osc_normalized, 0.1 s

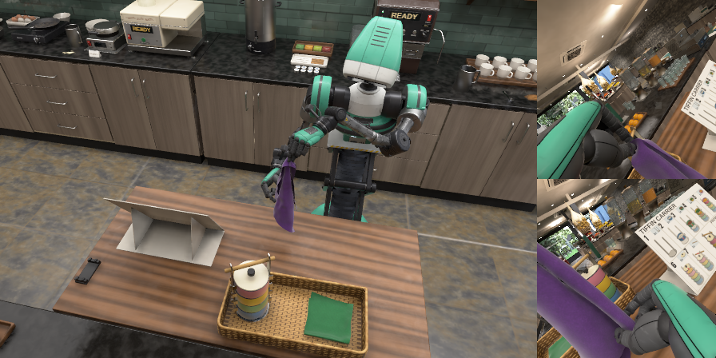R 518 -316 1009, 76 53 -38, 56 -83 -1, 5, tips 15 33 125, 15 62 126, 6 43 74, -10 40 66, -21 39 60. L 563 -263 1262, 39 -32 -86, -67 54 -51, 0, tips 14 -41 125, 16 -54 126, 6 -45 63, -10 -43 56, -22 -42 51. Base. Camera 1593 -157 2103, -73 -13 -67, -19 98 1

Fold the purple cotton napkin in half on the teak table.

[0.000, 0.000, 0.000, 0.000, 0.000, 0.000, 1.00, 0.000, 0.010, 0.000, 0.000, -0.013, 0.000, 0.000, 0.000, 0.000, 0.000, 0.000, 0.000, 0.000, 0.000, 0.000, 0.000, 0.000, 0.000, 0.000, 0.000, 0.000, 1.00, 0.000, 0.000, 0.000, 0.000, 0.000, 0.000, 0.000, 0.000, 0.000, 0.000, 0.000, 0.000, 0.000, 0.000, 0.000, 0.000, 0.000, 0.000]
